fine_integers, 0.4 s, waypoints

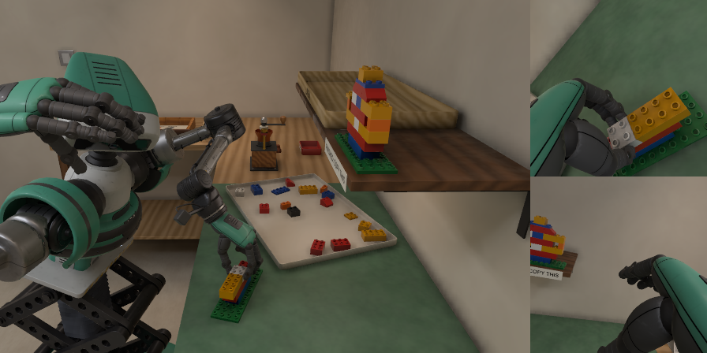R 403 -440 464, 58 42 -70, 80 -12 59, 96, tips 15 -12 123, 21 106 124, 4 106 125, -13 107 122, -28 104 102. L 480 -116 61, 1 -1 -100, -100 9 -1, 25, tips 15 -26 124, 23 -67 125, 7 -67 125, -10 -42 56, -22 -41 51. Base. Camera 683 -865 621, -17 91 -39, 98 19 1
40265,-44006,46420,19473,19880,11467,9600,1494,-1204,12306,2112,10569,12422,395,10637,12531,-1254,10673,12161,-2816,10438,10222,48039,-11562,6060,21183,-23149,239,2533,1512,-2646,12420,2327,-6687,12509,704,-6670,12487,-1035,-4190,5615,-2153,-4086,5110,0,0,0

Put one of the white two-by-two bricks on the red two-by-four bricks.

40382,-43969,46342,19469,19880,11459,9600,1492,-1201,12307,2112,10562,12425,393,10631,12533,-1256,10666,12164,-2816,10434,10224,48039,-11562,5860,21161,-23167,78,2588,1512,-2536,12419,2330,-6810,12514,691,-6799,12493,-1013,-4182,5651,-2105,-4086,5108,2,-67,-6
